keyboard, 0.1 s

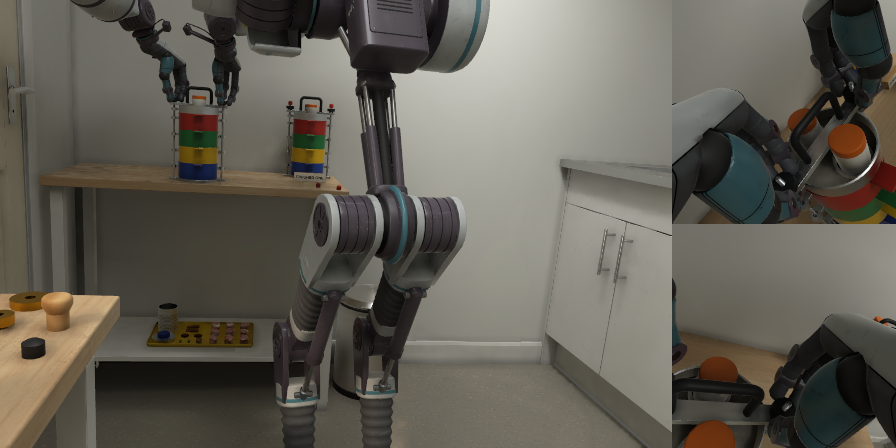R -354 -15 1752, -8 99 7, 23 -5 97, 17, tips 21 39 153, 34 76 154, 9 78 154. L -500 -14 1723, 9 100 1, -33 4 -94, 16, tips 23 -40 153, 34 -77 154, 8 -77 154. Base. Camera 1023, 1 20 98, 100 -7 0

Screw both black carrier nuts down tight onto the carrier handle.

R> s1 e3 x15 L> e1 x15
